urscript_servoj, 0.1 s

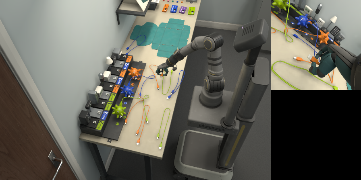R joints 68 14 33 131 63 22 -89, 411 -138 85, 0 17 -99, 100 -2 0, 6, tips 15 26 90, 15 50 92, 5 37 53. Torso joints 576. Base. Camera 139 1133 1491, 23 -60 -77, -96 -28 -7
servoj([1.1856, 0.2520, 0.5780, 2.2795, 1.0971, 0.3904, -1.5559])
rq_move(237)
set_thumb([0.015, 0.026, 0.090])
set_index([0.015, 0.050, 0.092])
set_middle([0.005, 0.037, 0.053])
set_torso([0.576])
set_base([0.000, 0.000, 0.0000])

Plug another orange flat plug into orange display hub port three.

servoj([1.1199, 0.2872, 0.5220, 2.0974, 0.9361, 0.4899, -1.3653])
rq_move(255)
set_thumb([0.015, 0.029, 0.089])
set_index([0.016, 0.046, 0.089])
